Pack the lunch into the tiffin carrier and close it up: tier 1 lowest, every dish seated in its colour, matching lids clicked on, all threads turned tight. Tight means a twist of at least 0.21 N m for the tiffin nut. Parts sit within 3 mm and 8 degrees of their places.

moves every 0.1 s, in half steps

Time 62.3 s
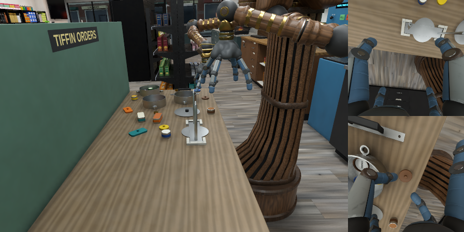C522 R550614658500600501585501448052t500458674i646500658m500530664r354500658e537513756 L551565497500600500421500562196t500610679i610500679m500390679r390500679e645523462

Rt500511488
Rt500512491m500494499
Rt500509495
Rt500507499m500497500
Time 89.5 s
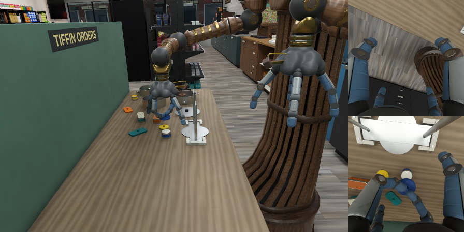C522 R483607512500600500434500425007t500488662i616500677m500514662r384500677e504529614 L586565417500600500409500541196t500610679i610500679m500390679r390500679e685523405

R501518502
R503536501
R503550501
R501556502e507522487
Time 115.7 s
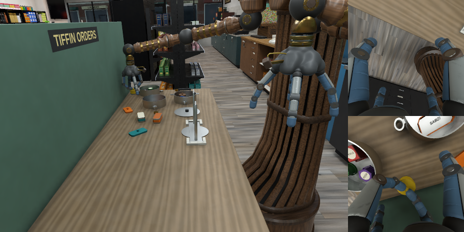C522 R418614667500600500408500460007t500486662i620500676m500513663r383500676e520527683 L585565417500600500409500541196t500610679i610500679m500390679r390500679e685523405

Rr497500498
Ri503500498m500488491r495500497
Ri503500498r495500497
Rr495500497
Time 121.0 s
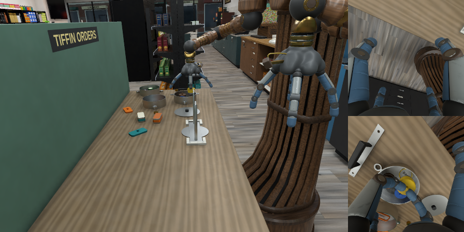C522 R523613648500600500493500400007t500486662i640500661m500513662r360500660e585526730 L586565417500600500409500541196t500610679i610500679m500390679r390500679e685523405

R500558504
R502550504
R501538502
R503526501
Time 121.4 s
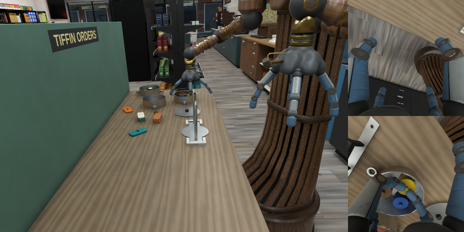C522 R523623649501600500494500400007t500486662i640500661m500513662r360500660e586532729 L586565417500600500409500541196t500610679i610500679m500390679r390500679e685523405

R503518501
R501508502
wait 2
R501502502t500504498m500494496
Rt500499500m500499500
Rm500501500
Rt500498500m500501500
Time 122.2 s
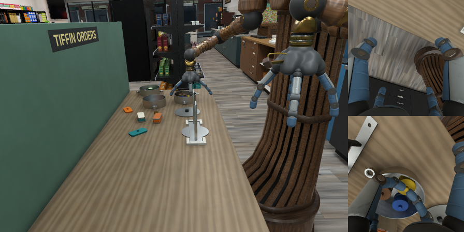C522 R523625649500600500493500400009t500485662i640500661m501514663r360500660e586534728 L586565417500600500409500541196t500610679i610500679m500390679r390500679e685523405

Rt500498500m500502500
Rt500497500m500503500
Rt500496500m500504500
Rm499504500
Rm499504501
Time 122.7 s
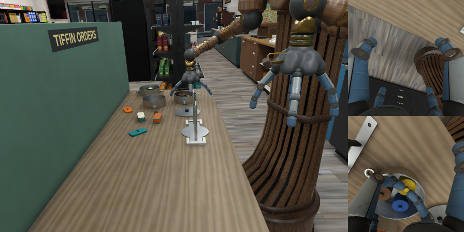C522 R523625649500600500493500400016t500482662i640500661m501517661r360500660e586534728 L586565417500600500409500541196t500610679i610500679m500390679r390500679e685523405

R502500499t500498501
hold
Ri506500497m499500500r494500497
Rt500503498i504500498m500495497r496500499
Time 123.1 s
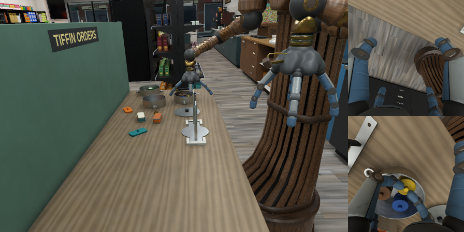C522 R523625649500600500493500400018t500480662i645500658m500518662r355500658e586534728 L586565417500600500409500541196t500610679i610500679m500390679r390500679e685523405

Rt500506496i496500503m500491494r501500502
Rt500507496i491500508m500490494r508500506
Rt500498503i503500497m500504504r499500499
Rt500496504i511500491m500508505
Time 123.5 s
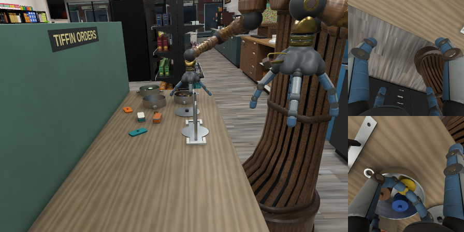C522 R523625649500600500493500400011t500483661i638500664m500514660r358500661e586534728 L586565417500600500409500541196t500610679i610500679m500390679r390500679e685523405

R501496502t500496504i510500491m500509506
R501478502m500504502
R502458499t500498502r499500499e488470504
R494442489500502500500t500500499i505500496m500499500e476466502
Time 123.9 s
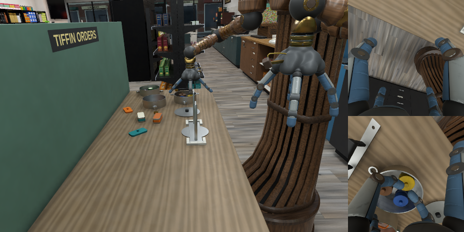C522 R523619648500600500493500400021t500480664i643500661m500520664r354500658e585530729 L586565417500600500409500541196t500610679i610500679m500390679r390500679e685523405

R487436475500504500500m500499499e463476495
R476444460500506500500t500501499i503500497
R466462445500506500500
R453482425500508500500
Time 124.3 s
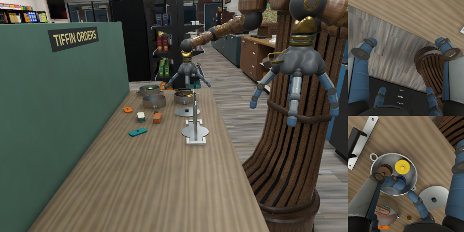C522 R516608638500600501489501401019t500481663i646500657m500519663r354500657e574527726 L586565417500600500409500541196t500610679i610500679m500390679r390500679e685523405

R445498409500512500500
R436504398500514500500
R433504393500514500500
R433504388498514501500e391522411
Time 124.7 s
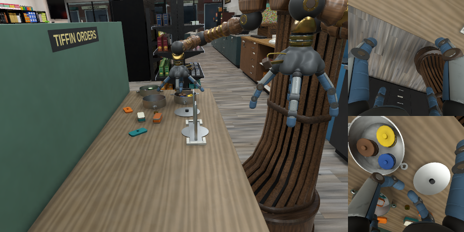C522 R502609615501600501478501402019t500481663i646500657m500519663r354500657e549534711 L585565417500600500409500541196t500610679i610500679m500390679r390500679e685523405

R433506388499514503500e400520406
R431506389499514503500e406514401
R431504389499514503500
R431504389497514504500
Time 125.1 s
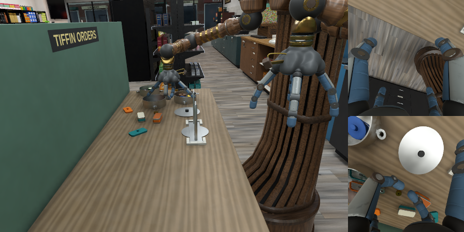C522 R486610590501600501467502406019t500481663i646500657m500519663r354500657e528537689 L585565417500600500409500541196t500610679i610500679m500390679r390500679e685523405

R431504389497516504500
R430504390499516503500e438502388
R430504390499514503500e444498383
R428504391497514504500e453496382
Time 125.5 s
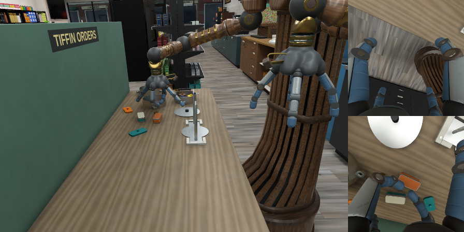C522 R471612565502600501456502410019t500481663i646500657m500519663r354500657e513538663 L586565417500600500409500541196t500610679i610500679m500390679r390500679e685523405

R429504393497514504500e461494380
R429504393497514504500e467490375
R429504393498514505500e473488369
R434502399498514505500e483490371
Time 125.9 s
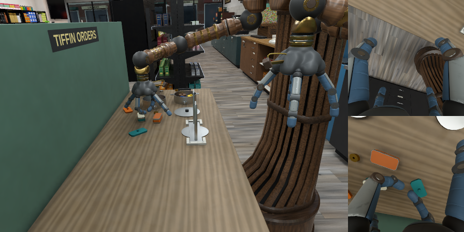C522 R455613541501600501447501415019t500481663i646500657m500519663r354500657e506536635 L586565417500600500409500541196t500610679i610500679m500390679r390500679e685523405

R440502410497512504500e491486378
R451500431497510504500
R466500454498508505500
R480498479
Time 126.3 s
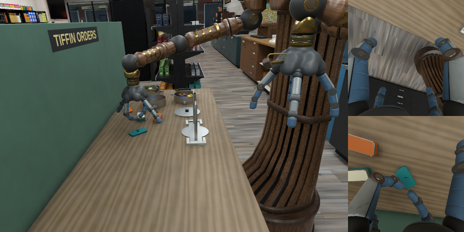C522 R447614526501600500441501419019t500481663i646500657m500519663r354500657e505533613 L586565417500600500409500541196t500610679i610500679m500390679r390500679e685523405

hold
hold
hold
hold
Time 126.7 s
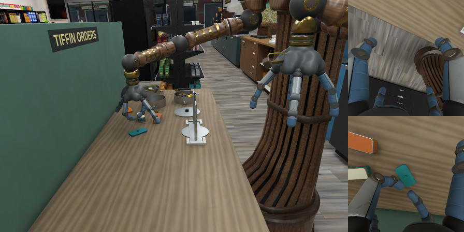C522 R446614526500600500441500419019t500481663i646500657m500519663r354500657e505533612 L586565417500600500409500541196t500610679i610500679m500390679r390500679e685523405

R503498501500500500500
R501502502t500497500m500503500
R500518504
R500536504
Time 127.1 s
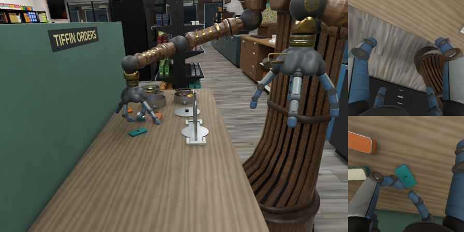C522 R445617526500600500441500419023t500479663i646500657m500521663r354500657e505534612 L586565417500600500409500541196t500610679i610500679m500390679r390500679e685523405

R501550502
R501556502
R500550504
R502538504e507514483
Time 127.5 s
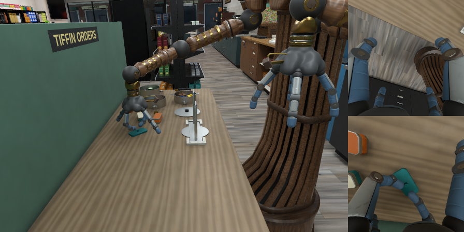C522 R445628526500600500441500419024t500478663i646500657m500522663r354500657e507540609 L586565417500600500409500541196t500610679i610500679m500390679r390500679e685523405

R503526501e505508484
R504518503e502504487
R502508504e502502490
Re502502490
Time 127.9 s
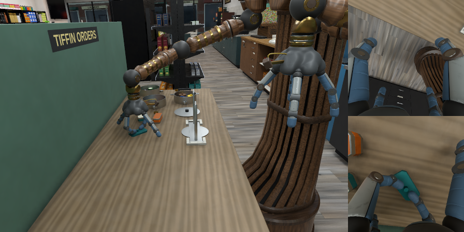C522 R445632526500600500441500419024t500478663i646500657m500522663r354500657e508541608 L586565417500600500409500541196t500610679i610500679m500390679r390500679e685523405

hold
hold
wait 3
R504498503
hold
